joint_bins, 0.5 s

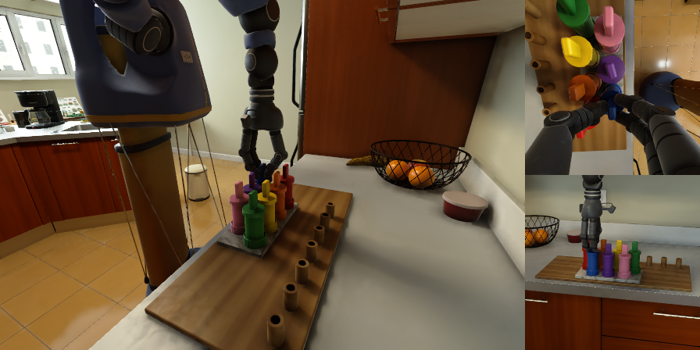R joints -36 123 11 130 -51 3 -11, 520 -466 139, 0 0 -100, -92 40 1, 7, tips 0 -17 176, 15 12 178, -15 12 177. Torso joints 845. Base. Camera 617 -1074 365, -15 92 -37, 99 15 -2

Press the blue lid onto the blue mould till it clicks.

129 128 128 129 128 127 129 0 128 127 128 128 128 128 128 127 128 129 128 128 128
